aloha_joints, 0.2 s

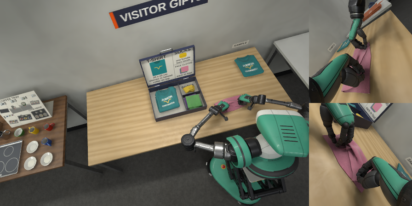R joints 62 49 -59 127 45 -73 39, 476 -74 819, 1 0 -100, 87 49 1, 0, tips 14 43 122, 21 52 125, 4 55 124, -13 51 122, -28 53 109. L joints 84 65 -85 123 83 -35 -8, 462 75 822, 10 -19 -98, -44 87 -22, 3, tips 15 -39 123, 21 -55 125, 4 -59 125, -13 -61 122, -30 -63 111. Torso joints 167. Base. Camera -97 583 2270, 48 4 -87, -21 -96 -16
[1.469, 1.135, -1.484, 2.152, 1.445, -0.611, -0.141, 0.04, 0.015, -0.039, 0.123, 0.021, -0.055, 0.125, 0.004, -0.059, 0.125, -0.013, -0.061, 0.122, -0.030, -0.063, 0.111, 1.089, 0.861, -1.036, 2.208, 0.783, -1.281, 0.683, 0.00, 0.014, 0.043, 0.122, 0.021, 0.052, 0.125, 0.004, 0.055, 0.124, -0.013, 0.051, 0.122, -0.028, 0.053, 0.109, 0.167, 0.000, 0.000, 0.000]

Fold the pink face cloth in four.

[1.453, 1.161, -1.481, 2.159, 1.470, -0.576, -0.180, 0.42, 0.014, -0.019, 0.124, 0.021, -0.076, 0.125, 0.004, -0.075, 0.125, -0.013, -0.073, 0.122, -0.028, -0.074, 0.109, 1.087, 0.862, -1.038, 2.206, 0.783, -1.281, 0.682, 0.00, 0.016, 0.042, 0.123, 0.021, 0.051, 0.125, 0.004, 0.056, 0.125, -0.013, 0.051, 0.122, -0.027, 0.052, 0.109, 0.166, 0.000, 0.000, 0.000]
